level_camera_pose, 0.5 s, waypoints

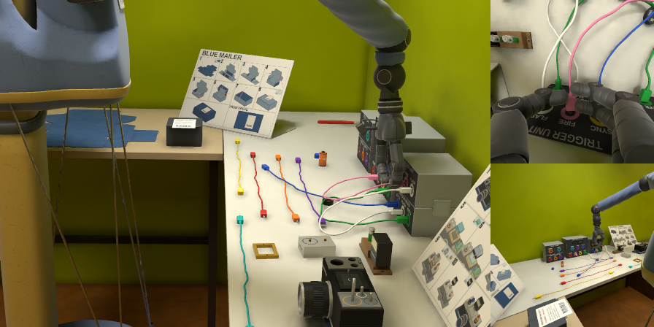R 378 537 1519, 8 98 -20, -2 20 98, 5, tips 0 -18 159, 15 6 160, -15 15 161. Base. Camera 640, 1 31 95, 100 -3 0
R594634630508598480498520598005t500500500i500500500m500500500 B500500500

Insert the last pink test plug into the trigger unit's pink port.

R598634630508598480498520598000t500528479i500477484m500476485
